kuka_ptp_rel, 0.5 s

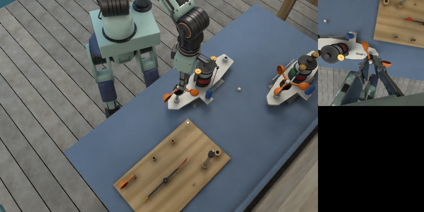R joints 11 11 36 113 -7 58 -21, 408 150 219, 1 0 -100, 76 -65 0, 16. Torso joints 379. Base. Camera 867 -96 1004, -45 15 -88, 31 95 0

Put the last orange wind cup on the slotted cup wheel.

PTP_REL {A1 2.55, A2 6.27, A3 -8.85, A4 -10.59, A5 -1.09, A6 5.44, A7 17.42}
GRIP(55.9)
